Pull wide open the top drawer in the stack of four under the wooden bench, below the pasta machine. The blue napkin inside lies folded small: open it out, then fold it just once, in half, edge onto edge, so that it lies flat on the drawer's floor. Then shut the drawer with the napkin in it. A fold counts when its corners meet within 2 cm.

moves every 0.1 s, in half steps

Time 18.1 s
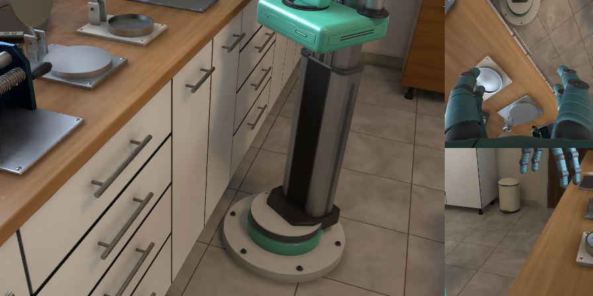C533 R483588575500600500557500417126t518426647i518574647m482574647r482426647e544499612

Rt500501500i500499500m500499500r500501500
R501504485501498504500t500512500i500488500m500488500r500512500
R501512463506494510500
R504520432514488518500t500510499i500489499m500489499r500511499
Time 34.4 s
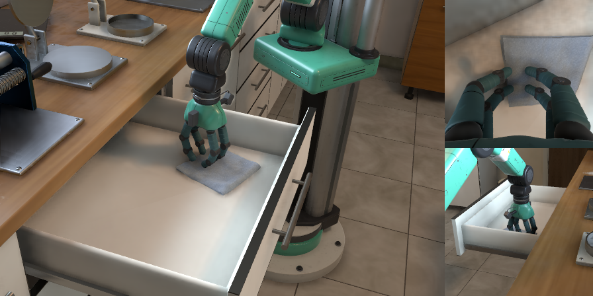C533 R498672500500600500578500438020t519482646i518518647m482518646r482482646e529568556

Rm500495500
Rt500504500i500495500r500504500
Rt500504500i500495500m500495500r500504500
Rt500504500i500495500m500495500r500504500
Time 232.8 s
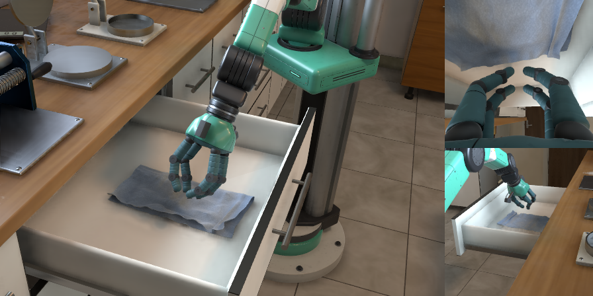C533 R494657447467583455583503444014t518485647i518515646m482515647r482485647e538581544

R572514459507466491500
R558510467505472492500
R540508476506478493500
R523504487
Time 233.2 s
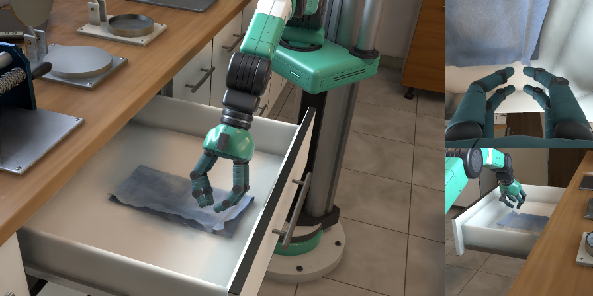C533 R505659441479587454591500459014t518485647i518515646m482515647r482485647e540586541

hold
R502500499
hold
hold
R492516495499498498500
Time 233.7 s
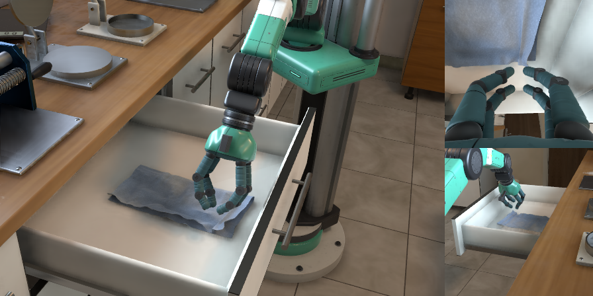C533 R505659441480587454592500460014t518485647i518515646m482515647r482485647e540587540

R485532489497498497500
R484542487
R491538488
R497530493499500498500
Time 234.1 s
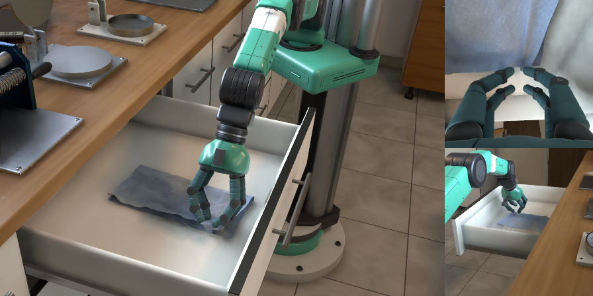C533 R503666439482586453592498461014t518485647i518515646m482515647r482485647e538594538

R500524496
R503520497
R506516498
R504512499
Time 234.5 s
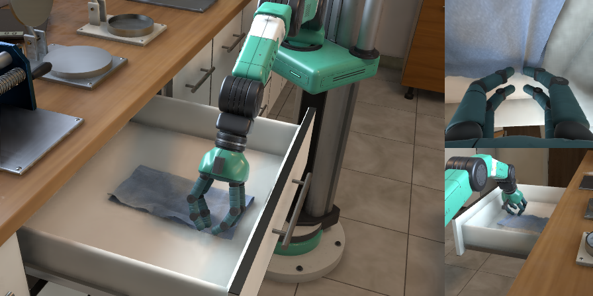C533 R504670438482586453592498461013t518485647i518515646m482515647r482485647e538597537

hold
hold
R504506499t501490499i500508500m500508500r500492500
R505506496t501489499
R507506497t501488500
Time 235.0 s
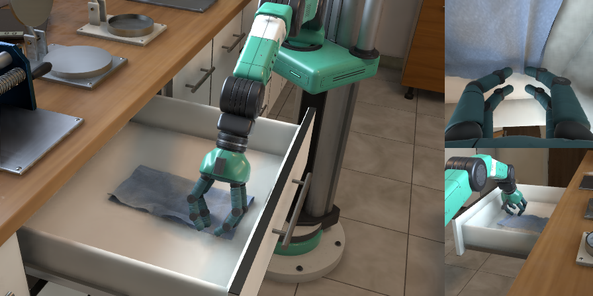C533 R504670438482586453592498461023t518480645i518519646m482520647r482480647e538597537

R507506497t500491501i500504500
R507506497i500503500
R506506498500500500500i500499500m500498500r500502500
Rt500504500i500491498m500491498r500509498
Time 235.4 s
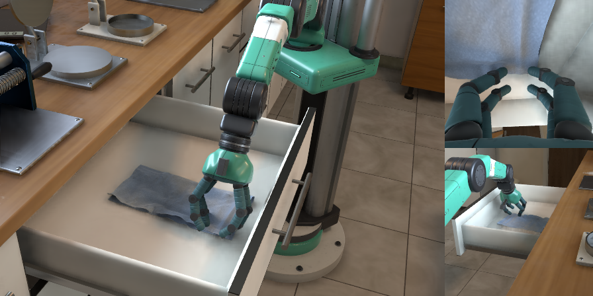C533 R505670437482586453592498461033t518474646i518523646m482523647r482477647e539598537

Rt500512497i500482494m500482494r500518494
Rt500519494i500476490m500476489r500524489
Rt500513496i500485494m500485494r500515494
Rt500504500i500496500m500496500r500504500
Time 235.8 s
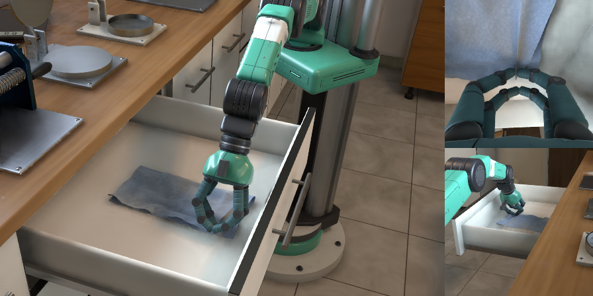C533 R506671437482586453592498461000t518488642i518503639m482506641r482494641e539598537

Rt500496504i500506505m500504504r500496504
Rt500495503i500508505m500505503r500495503
R500500500t500497502i500505503m500503502r500497502
R500500500m500501501r500499501
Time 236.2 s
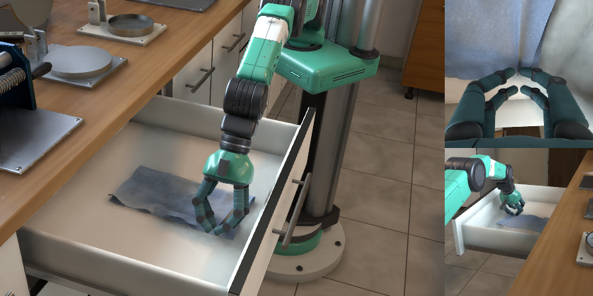C533 R506670437482586453592498461007t518486644i518510644m482510644r482490644e539597537

Rt500499501
Rm500499500
Ri500499500r500501500
R500500500m500499500
Rt500500501
Ri500499500m500499500r500501500
Rm500499500
R499500498t500501500i500498500m500498500r500502500
hold
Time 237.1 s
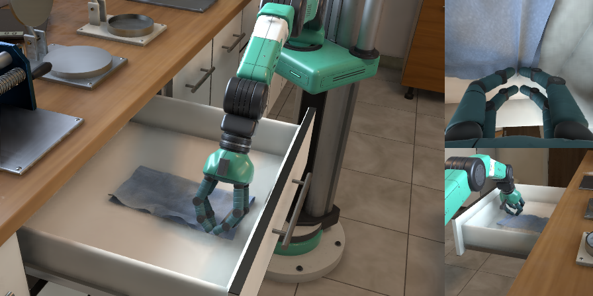C533 R506670437482586453592498461005t518487645i518508644m482508645r482492645e539597537

hold
Rt500501500m500499500
Rr500501500
hold
Rt500501500i500499500m500499500
Rr500502500
Rt500499500i500501500m500499500r500500499
Rt500495501i500507502m500506501r500494501
Rt500491501i500513502m500512501r500487501
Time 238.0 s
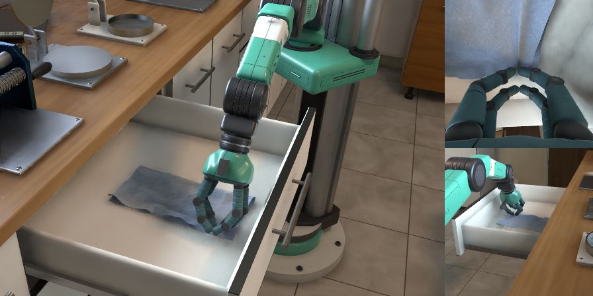C533 R506670437482586453592498461005t518487645i518508645m482508645r482492645e539597537

Rt500491501i500514502m500514501r500486502
Rt500492501
Rt500494501
hold
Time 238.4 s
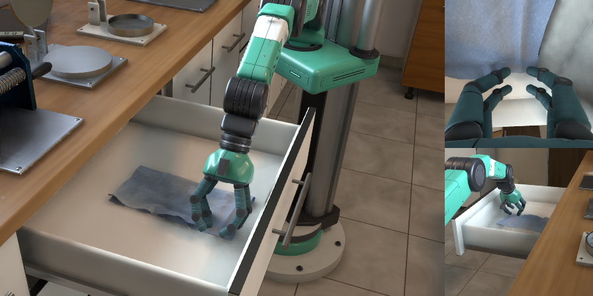C533 R506670437482586453592498461026t518479646i518521647m482521646r482479647e539597537

Rt500496501
hold
Rt501498501
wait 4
Rt500499500
hold
hold
R501482504
R501460508t500499500
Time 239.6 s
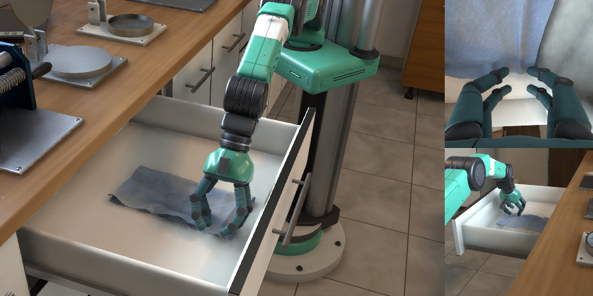C533 R506668438482586453592498461029t519477647i518522647m482522646r482478647e539597537

R504434522t500501500
R507428536
R508434538
R505450530
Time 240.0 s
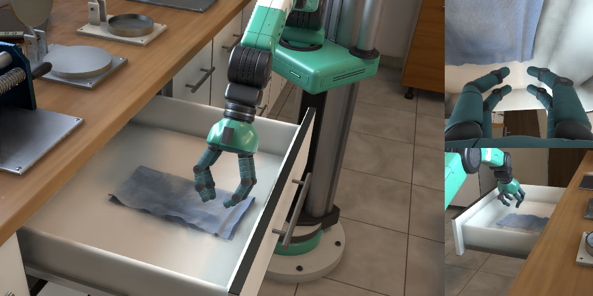C533 R507656443482586452592498461028t518478647i518522647m482522646r482478647e540582542

R502472516
hold
hold
hold
hold
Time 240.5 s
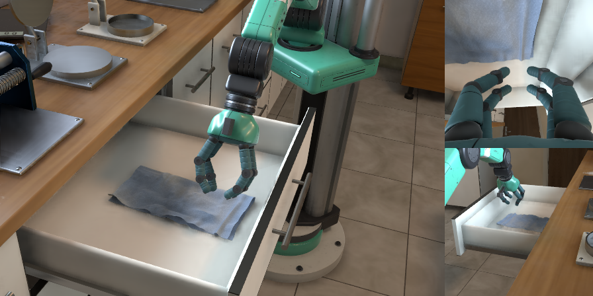C533 R507653445482586453592498461028t518478647i518522647m482522646r482478647e541578544

R508478505499508498500t500505500i500495500m500495500r500505500
R518452512498520494500
R531428520498534490500t500505500i500495500r500506500
R541422523497546486500t500505500i500494500m500495500r500506500
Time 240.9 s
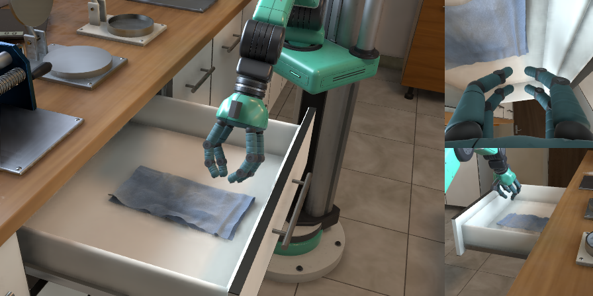C533 R511643448479587455584493447018t518483647i518517647m482517646r482483647e544573546

R549434522495556482500t500505500i500495500m500495500r500506500
R555448520495560482500t500505500i500494500m500495500r500506500
R558464516497560482500t500505500i500494500m500495500r500506500
R563474512497560482500t500505500i500494500m500495500r500506500
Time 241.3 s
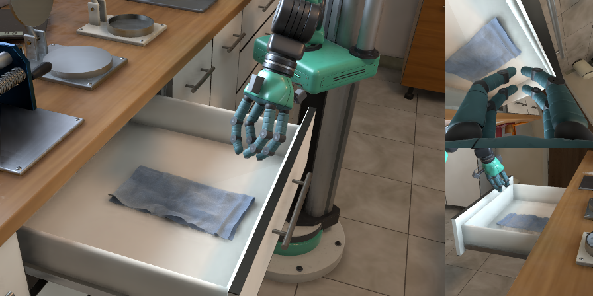C533 R520634451473588461561484422006t519489647i518511647m482512647r482489647e552566549

R568482510495560481500t500505500i500494500m500495500r500506500
R576488507495562481500t500505500i500495500m500495500r500505500
R582494502495562482500t500504500m500495500
R591502497497560482500t500504498i500493497m500494498r500507497
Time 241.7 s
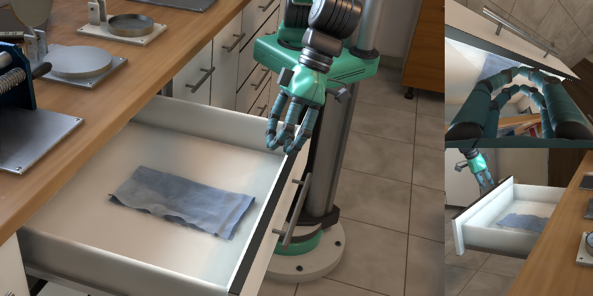C533 R536631453470591471517475405000t519494647i518507648m482508647r482494648e560567547

R600512493495560482500t500507497i500488495m500490496r500511495
R601522491495558482500t500505498i500492497m500494497r500507497
R594544489496552484500
R577566487497540486500i500493497
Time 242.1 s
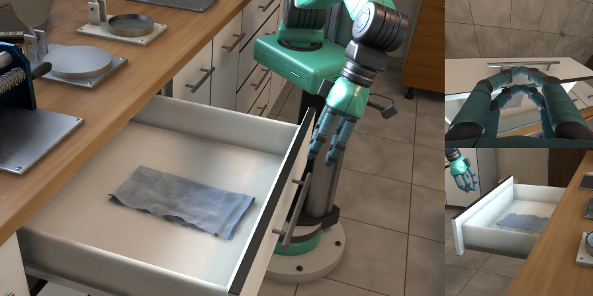C533 R555637452471593479479473406000t519494647i518506647m482507647r482495647e570576541

R550586489499524492500
R530594488499512496500t500504498i500493497
R512598491m500495498r500506497
R502592493i500494497
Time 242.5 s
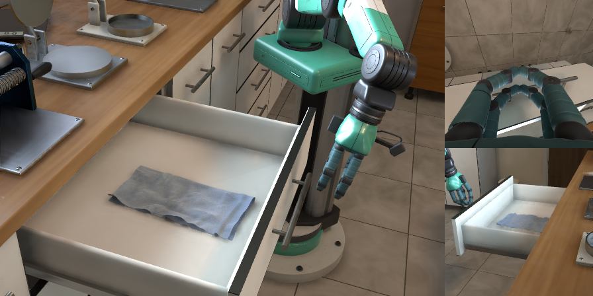C533 R561655450471594481471473408000t519494647i518506647m482507647r482495647e574586537

R486564501r500505497
R472532506t500503498
R475506508
R489500504
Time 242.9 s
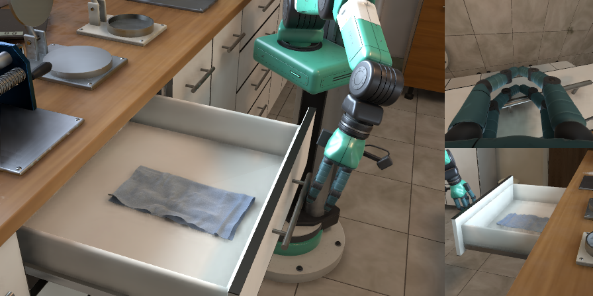C533 R557662451471594481471472408000t519493647i518506647m482507647r482495647e572586536

hold
Rm500496498
Ri500495498
R491500504r500505498
R476500509m500496498
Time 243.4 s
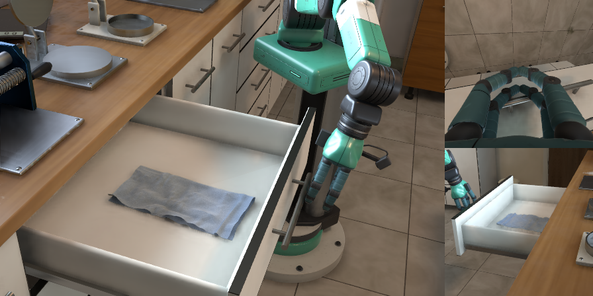C533 R556662451471594481471473408000t519493647i518506647m482507646r482495646e571586536

R458500514
R443500520t500503498
R428498524r500504498
R413498530
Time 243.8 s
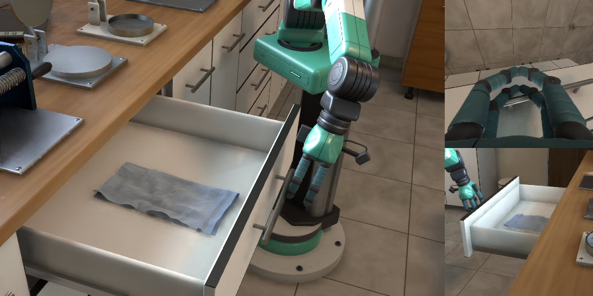C533 R545662455471594481471473408000t519493646i518506647m482507646r482495647e566581538

R402500534t500503499i500496498
R392500538
R390498538
R389498539t500503498i500496498m500497498
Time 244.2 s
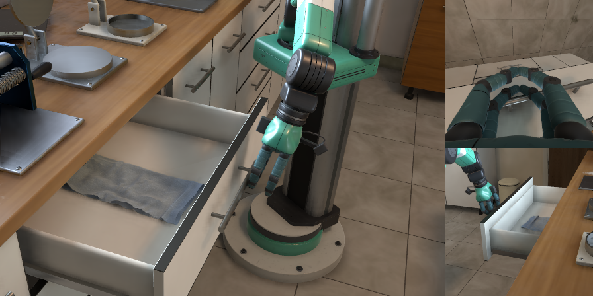C533 R526662461472594481471473408000t519493646i518506647m482507646r482494646e556575542

R389500539
R389500539
R387498540t500502499
R387498540r500504498
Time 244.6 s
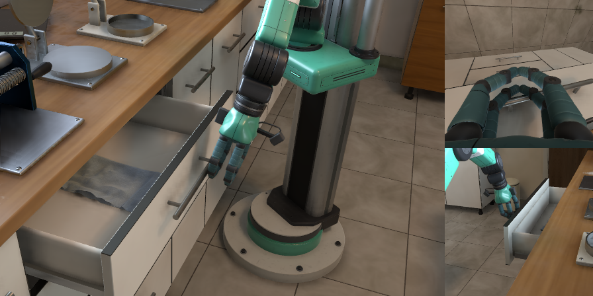C533 R505662469472594481471473408000t519493646i518506646m482507646r482495646e545572546

R389498539
R389500539
R394500537
R402498534m500497499
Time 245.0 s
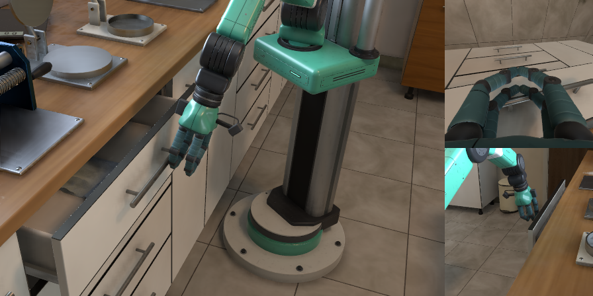C533 R485662476472594481471473408000t519493646i518506646m482507646r482495646e534573550

R419498529
R434498523i500497498
R451498517
R462500513
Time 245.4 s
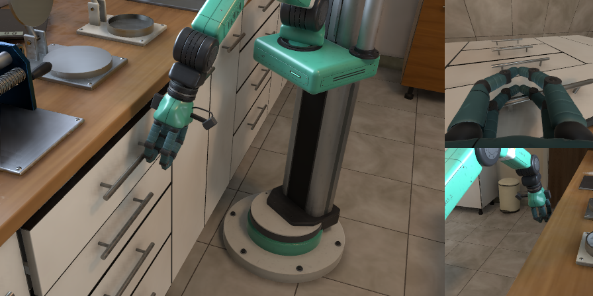C533 R474662480472594481471473408000t519493646i518506646m482507646r482495646e526574553

R469500510
R473500508
R479500508r500503498
R491500504
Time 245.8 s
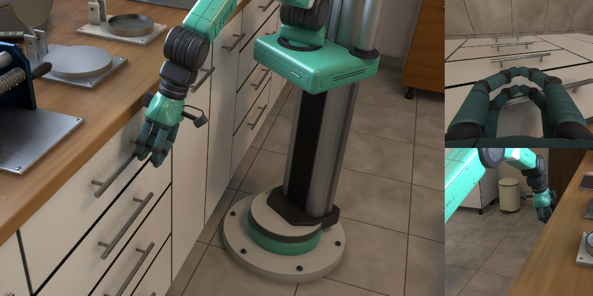C533 R470662481472594481471473408000t519493646i518506646m482508646r482495646e524575554

hold
hold
hold
R510498498t500500499i500499499m500500499r500501499
R525494492t500491501i500509501m500508501r500491501
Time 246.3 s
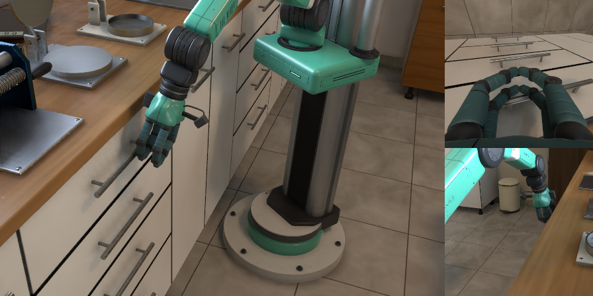C533 R470661481471594481471473408000t519492646i518506646m482508646r482494646e524575554

R545482485t500482501i500519501m500518501r500481501
R557470480t500481501i500521501m500519501r500479501
R559460479t500488500i500515500
R557460480i500507500m500506500r500493500
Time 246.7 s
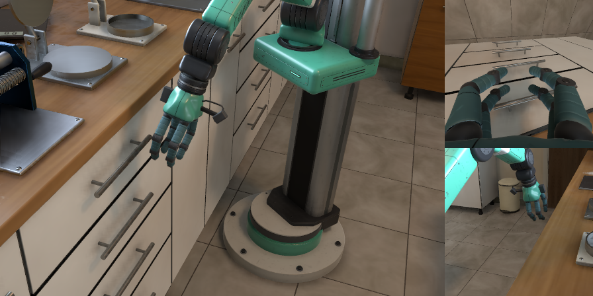C533 R481656477471594481471472408037t518473647i518526647m482526647r482474647e530571553

R545470485t500499500i500502500r500498500
R534478487t500501500
R517488493i500499500m500499500r500501500
hold
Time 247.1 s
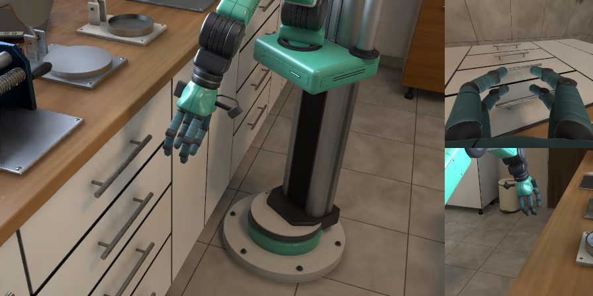C533 R487652475471594481471473408037t518473647i518527647m482527647r482473647e534569553

hold
Rt500501500i500499500m500499500r500501500
hold
hold
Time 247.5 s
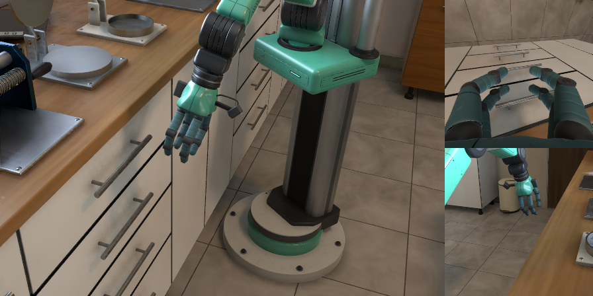C533 R486652475471594481471473408036t518474647i518526647m482526647r482474647e534569553

hold
hold
hold
hold
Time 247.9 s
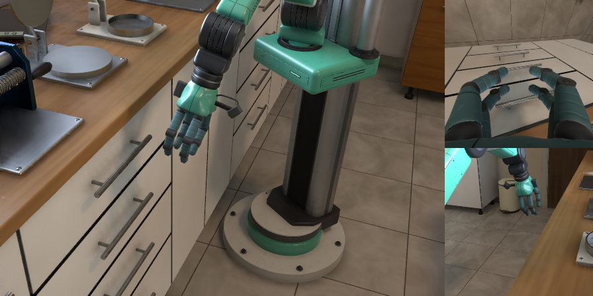C533 R486652475471594481471473408035t518474647i518526647m482526647r482474647e534569553

done
